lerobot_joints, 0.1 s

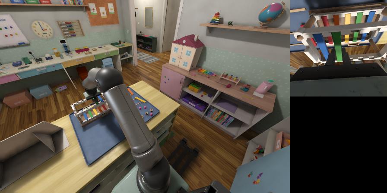R joints 5 40 8 84 -12 33 12, 721 5 163, 41 -2 -91, 4 100 0, 18. Torso joints 564. Base. Camera -6 94 732, 55 -50 -67, -67 -74 0
{"j1.pos": 4.7, "j2.pos": 39.5, "j3.pos": 8.3, "j4.pos": 84.3, "j5.pos": -11.8, "j6.pos": 33.0, "j7.pos": 11.6, "grip.pos": 16, "t1.pos": 563.5, "forward.pos": 0.0, "left.pos": 0.0, "turn_left.pos": 0.0}

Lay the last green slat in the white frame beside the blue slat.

{"j1.pos": 4.7, "j2.pos": 39.5, "j3.pos": 8.3, "j4.pos": 84.3, "j5.pos": -11.8, "j6.pos": 33.0, "j7.pos": 11.6, "grip.pos": 27, "t1.pos": 563.5, "forward.pos": 0.0, "left.pos": 0.1, "turn_left.pos": 0.0}
